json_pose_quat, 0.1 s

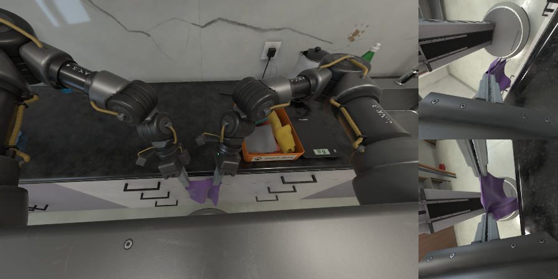R 266 -35 56, -46 28 -84, 89 7 -46, 2. L 266 65 57, -47 -28 -84, 88 -7 -47, 3. Base. Head -3 56. Camera 121 -4 522, 56 -3 -83, -5 -100 0
{"right": {"position": [0.266, -0.035, 0.056], "rotation": [0.272, -0.679, -0.679, 0.066], "gripper": 0.002}, "left": {"position": [0.266, 0.065, 0.057], "rotation": [0.068, -0.679, -0.678, 0.275], "gripper": 0.003}, "base": [0.000, 0.000, 0.000], "head": [-0.054, 0.979]}

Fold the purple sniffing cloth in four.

{"right": {"position": [0.275, -0.031, 0.051], "rotation": [0.268, -0.680, -0.680, 0.063], "gripper": 0.000}, "left": {"position": [0.276, 0.069, 0.052], "rotation": [0.065, -0.680, -0.678, 0.272], "gripper": 0.001}}
